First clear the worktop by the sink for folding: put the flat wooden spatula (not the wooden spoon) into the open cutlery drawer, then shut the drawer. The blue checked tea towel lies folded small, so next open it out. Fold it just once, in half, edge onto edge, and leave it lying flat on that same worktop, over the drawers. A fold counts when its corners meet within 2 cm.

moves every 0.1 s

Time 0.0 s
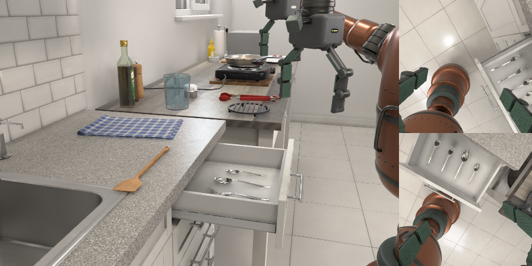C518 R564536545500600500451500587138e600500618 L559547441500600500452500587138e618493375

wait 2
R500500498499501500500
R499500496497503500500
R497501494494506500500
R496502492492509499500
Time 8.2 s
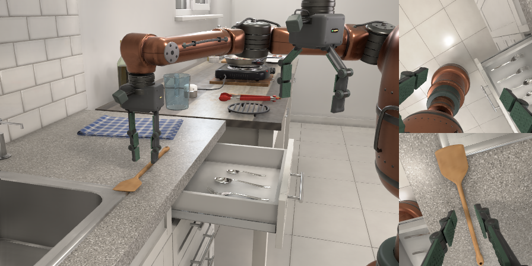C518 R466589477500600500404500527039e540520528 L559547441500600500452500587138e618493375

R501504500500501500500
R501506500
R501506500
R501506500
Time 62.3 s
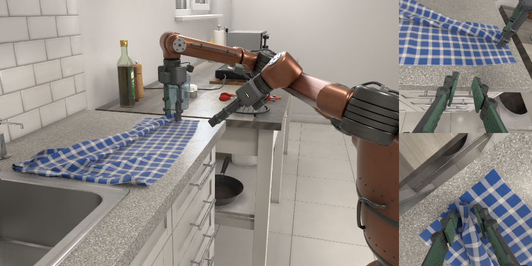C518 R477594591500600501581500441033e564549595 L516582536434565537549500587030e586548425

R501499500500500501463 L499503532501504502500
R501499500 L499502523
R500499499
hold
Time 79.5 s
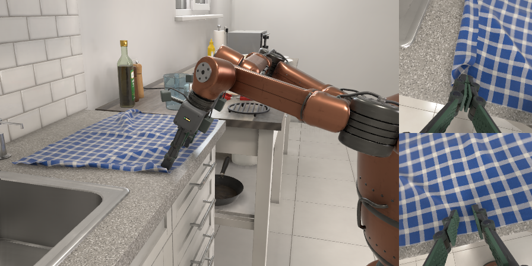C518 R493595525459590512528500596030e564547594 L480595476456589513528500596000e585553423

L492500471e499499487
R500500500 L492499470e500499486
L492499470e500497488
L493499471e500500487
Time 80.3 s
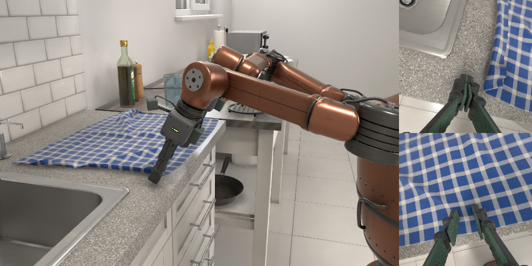C518 R493595525459590512528500596030e564547594 L475595457456589513528500596000e585554414

L496493474500500500540
L499483478500500500538
L503473484500499501540
L511465500500500502540
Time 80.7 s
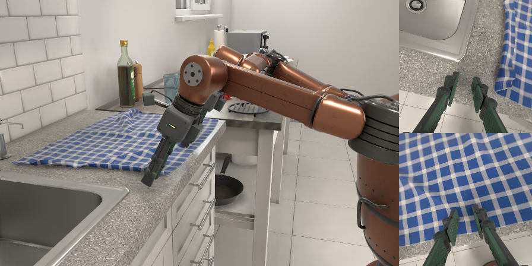C518 R493595525459590512528500596030e564547594 L474588449456589513528500596033e585552411

L520463515500500502540
L528463528500500503532e510475482
L530465534501500504500
L523476526
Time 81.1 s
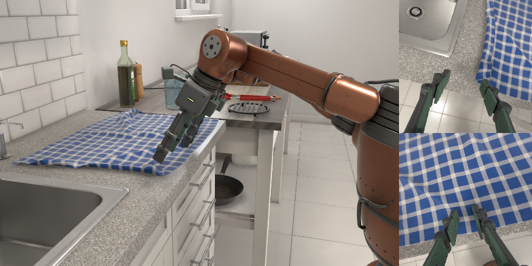C518 R493595525459591512528500596030e564548594 L483576458452587513527501596069e588544405

L512488514
hold
hold
L501500500
hold
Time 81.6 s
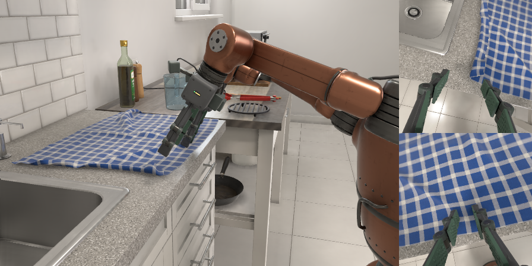C518 R493595525459590512528500596030e564548594 L485574460452587514528500596070e589542404

hold
L492508518501500502460
L483516538501500504460
L477524553501500505460
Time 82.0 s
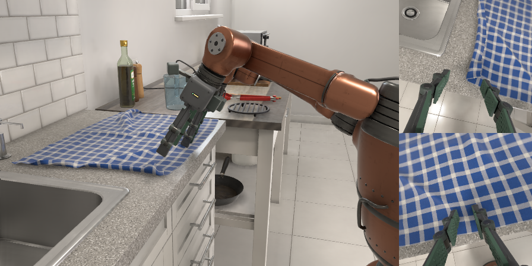C518 R493595525459590512528500596030e564548594 L483577465451586515528500596063e588544408

L475524556501500506460
L476524554501500506460
L478525549502500506460
L484523536501500505462e501515539
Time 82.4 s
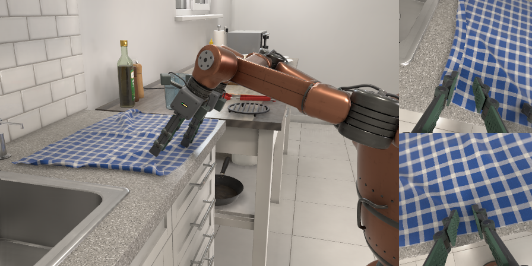C518 R493595525459590512528500596030e564548594 L474586484446583516528500596029e586551429

L491520519
L496516505
L498516498
L496513492501500502500
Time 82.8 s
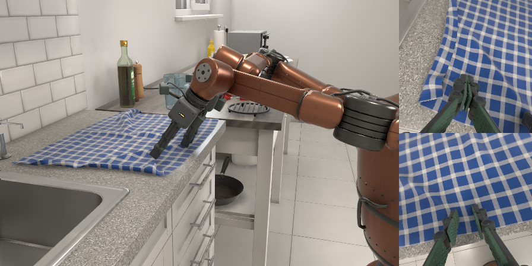C518 R493595525459590512528500596030e564547594 L472592488444581516528500596000e585555433

L494509485501500504500
L492504478502500505500
L491502475502500505500
L490500475502500505500
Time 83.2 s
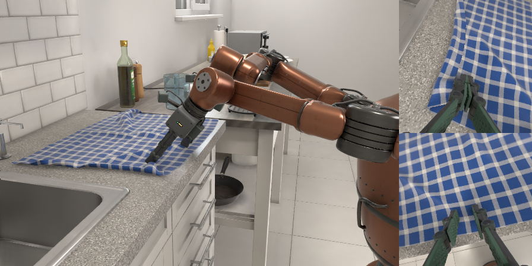C518 R493595525459590512528500596030e564547594 L470595483440578517528500596000e584557423

L489500475501500505500
L487499476501500504500
L485500478501500504500
L483499479501500504500
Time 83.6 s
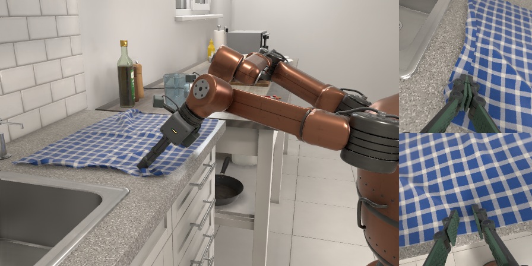C518 R493595525459590512528500596030e564547594 L465595474436574518528500596000e583559416

L482499480501500504500
L481499479501500504500
L482500480501500503510
L482500480501500503508
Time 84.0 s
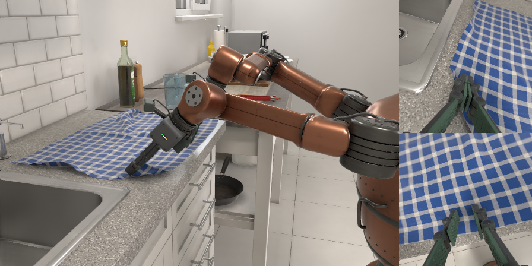C518 R493595525459590512528500596030e564547594 L458595467433571520528500596000e583562416

L482499479501500503520
L484495480501500503500
L487490482500500503533
L494479485
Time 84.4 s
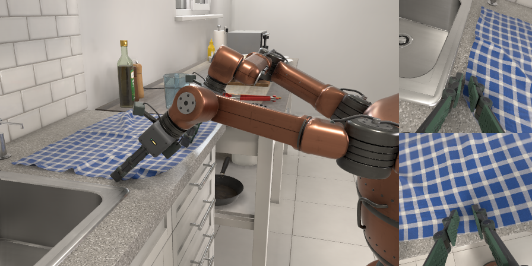C518 R493595525459590512528500596030e564547594 L452594460431569521528500596020e583563419

L503471489500499501540e503482492
L521468493499499497500e506475471
L539472495498500493540e508473455
L554476499497500490534e512473450
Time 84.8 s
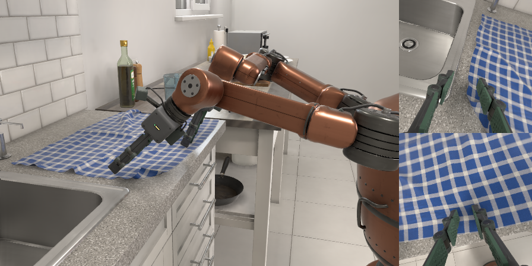C518 R493595525459590512528500596030e564547594 L457584457432571519528500596055e584556412

L561478500497500489500e514473454
L564479501497500489500e516470461
L562479501497500489500
L545485501498501491500
